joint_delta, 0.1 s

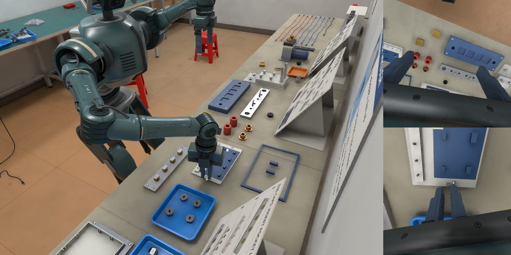R joints 84 44 -101 87 -93 74 -55, 508 -239 32, 0 1 -100, 99 15 0, 12. L joints 118 48 -86 118 119 -103 74, 344 172 322, 0 0 -100, 0 100 0, 110. Torso joints 374. Base. Camera 740 -846 725, -33 73 -60, 92 40 -3

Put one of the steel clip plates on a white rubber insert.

R496505500495496500652500 L499500499501499501500500 T501
